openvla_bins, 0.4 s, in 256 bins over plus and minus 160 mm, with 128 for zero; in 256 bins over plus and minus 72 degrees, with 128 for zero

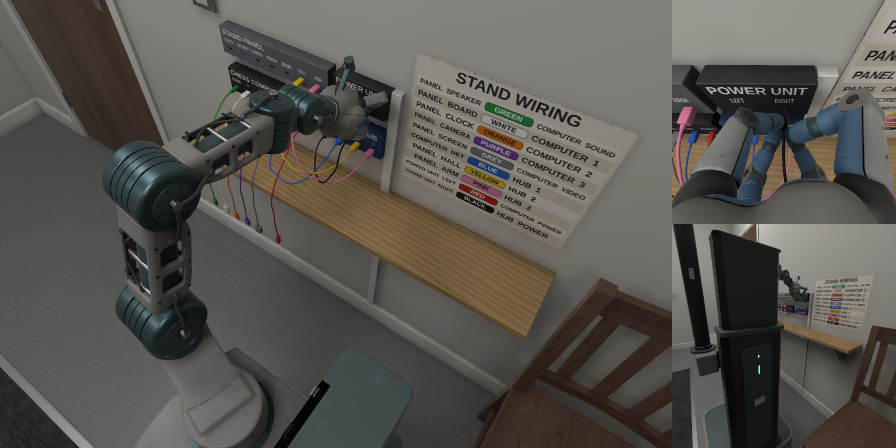R 55 -243 997, 46 -18 87, 35 94 1, 8, tips 0 -13 157, 21 0 125, 0 14 160, -15 0 160. Base. Camera 1693, 0 -61 -80

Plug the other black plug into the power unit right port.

133 124 132 128 128 128 0 128 128 128 128 128 128 128 128 128 128 128 128 128 128 128
